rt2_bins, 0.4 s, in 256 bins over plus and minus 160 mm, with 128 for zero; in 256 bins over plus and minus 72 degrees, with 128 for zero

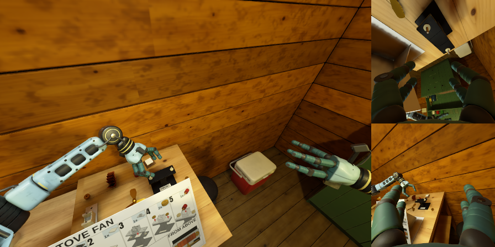R 438 -328 370, 60 80 -7, 73 -58 -37, 112, tips 19 -66 131, 19 66 131, -19 66 131, -19 -66 131. L 465 171 209, 2 -56 -83, 98 -16 13, 66, tips 19 41 131, 19 -41 131, -19 -41 131, -19 41 131. Base. Camera 139 6 713, 78 5 -62, 7 -100 0

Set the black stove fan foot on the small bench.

0 128 128 128 128 128 128 0 128 128 128 128 128 128 128 128 128 128 128 128 144 117 100 158 139 163 103 128 128 128 128 128 128 128 128 128 128 128 128 128 128 128
